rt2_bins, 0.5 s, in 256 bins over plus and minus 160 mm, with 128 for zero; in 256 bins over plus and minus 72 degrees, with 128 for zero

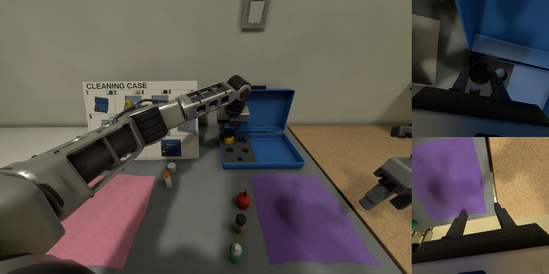R 407 -275 907, 0 0 -100, 36 -93 0, 60. L 622 113 856, 24 10 -97, 36 -93 0, 45. Base. Head 20 38. Camera 121 30 1216, 74 27 -62, 35 -94 0

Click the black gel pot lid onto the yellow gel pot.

0 128 128 128 128 128 128 115 128 127 118 128 128 128 172 128 128 128 128 128
